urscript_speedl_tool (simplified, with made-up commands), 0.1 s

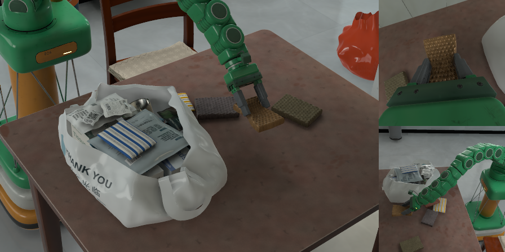R 224 1102 1448, 40 64 -66, -86 1 -51, 59. Camera 1232, 2 63 78, 100 -3 0

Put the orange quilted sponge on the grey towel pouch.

speedl(in_tool([0.107, 0.052, -0.098, 0.00, 0.00, 0.00]), a=5)
rq_move(98)
